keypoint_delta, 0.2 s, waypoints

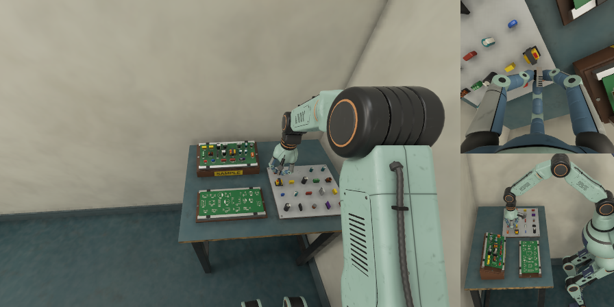R 215 625 489, 0 100 -1, -57 1 82, 11, tips 0 -13 146, 12 8 146, -10 6 146. Base. Camera 685, 0 73 69, 100 0 0

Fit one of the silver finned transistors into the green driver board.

R445500478487500504509500492t500509496i489492493m509496496 B500500500
